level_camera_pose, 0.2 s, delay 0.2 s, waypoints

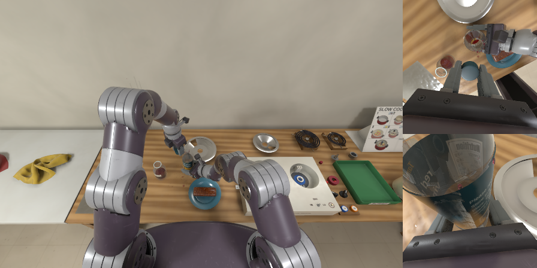R -82 851 489, -69 54 48, 57 0 82, 61. L -110 641 459, 5 100 4, 72 -1 -69, 33. Base. Head 0 49. Camera 894, 0 75 66, 100 0 0
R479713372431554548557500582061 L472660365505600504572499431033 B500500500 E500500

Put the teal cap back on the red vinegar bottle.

R479713372431554548557500582055 L478658365500600500586500449027 E497500
